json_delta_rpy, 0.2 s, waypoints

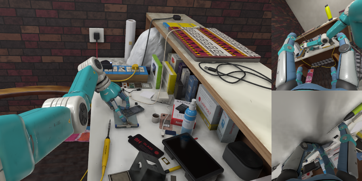R 590 -532 12, -7 -60 -80, -7 -80 60, 0, tips 0 -1 118, 75 0 122, 0 12 124, -76 0 122. L 338 62 326, 8 -99 -7, -95 -10 31, 126, tips 0 73 123, 73 0 123, 0 -73 123, -73 0 123. Camera -131 -443 528, 85 -16 -51, -14 -99 7

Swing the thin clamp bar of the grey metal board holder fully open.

{"right": {"position": {"x": -1.2, "y": -1.1, "z": -6.4}, "rotation": {"roll": -1.0, "pitch": -0.9, "yaw": 0.0}, "thumb": {"thumb_x": 0.0, "thumb_y": 12.0, "thumb_z": -7.0}, "index": {"index_x": -0.4, "index_y": 0.0, "index_z": 0.2}, "middle": {"middle_x": 0.0, "middle_y": -41.0, "middle_z": -42.0}, "ring": {"ring_x": 0.8, "ring_y": 0.0, "ring_z": 0.4}}, "left": {"position": {"x": 0.7, "y": -0.5, "z": -0.1}}}
